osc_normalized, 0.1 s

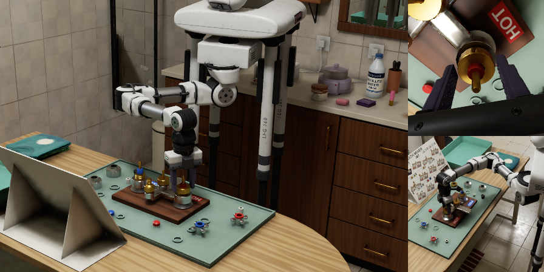R 697 35 98, 0 1 -100, -73 69 1, 52. Base. Camera 2271 661 935, -88 -31 -36, -35 94 3

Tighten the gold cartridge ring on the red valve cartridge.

[0.000, 0.000, 0.000, 0.000, 0.000, 0.000, 0.42, 0.000, 0.000, 0.000]
